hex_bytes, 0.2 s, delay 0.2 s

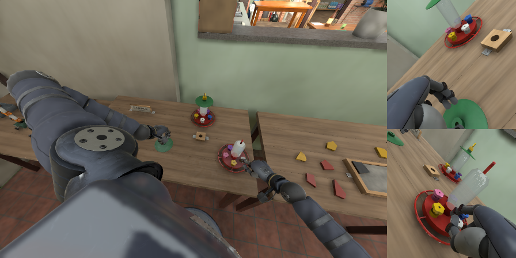R 284 661 241, -9 97 24, -33 -26 91, 0, tips 33 78 94, 29 110 122, 5 40 64, -10 38 58, -22 37 54. L -170 644 424, 0 100 0, -39 0 -92, 34, tips 15 -22 124, 24 -71 125, 6 -71 125, -10 -40 66, -21 -39 60. Base. Head 41 52. Camera 1505, 0 79 62, 100 0 0

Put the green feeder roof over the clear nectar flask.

800800800800800800FFF8008008008008008008008008008008008008008008007F37FE8048027F87F3A52800800800800800800800800800800800800800800800800800800800800
